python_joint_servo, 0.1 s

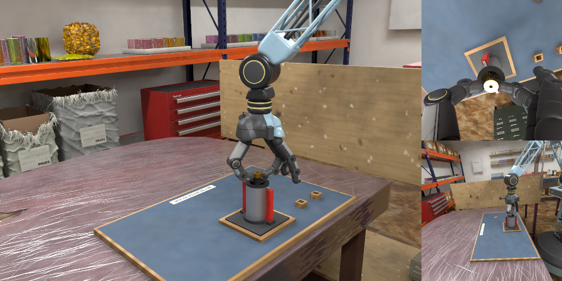R joints -22 36 -6 102 6 41 133, 697 205 150, 1 1 -100, -51 -86 -1, 23, tips 0 -26 158, 30 95 176, 0 21 161, -30 95 176. Torso joints 509. Base. Camera 201 962 523, 63 -72 -29, -76 -65 -3
arm.servo_j([-0.390, 0.637, -0.109, 1.788, 0.106, 0.712, 2.328])
arm.gripper.move(0.023)
arm.move_thumb(0.000, -0.026, 0.158)
arm.move_index(0.030, 0.095, 0.176)
arm.move_middle(0.000, 0.021, 0.161)
arm.move_ring(-0.030, 0.095, 0.176)
torso.move(0.509)
base.move(0.000, 0.000, 0.000)

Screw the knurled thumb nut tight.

arm.servo_j([-0.476, 0.646, -0.220, 1.785, 0.203, 0.725, 2.677])
arm.gripper.move(0.024)
arm.move_index(0.030, 0.095, 0.177)
arm.move_middle(0.000, 0.021, 0.160)
arm.move_ring(-0.030, 0.094, 0.176)
torso.move(0.508)
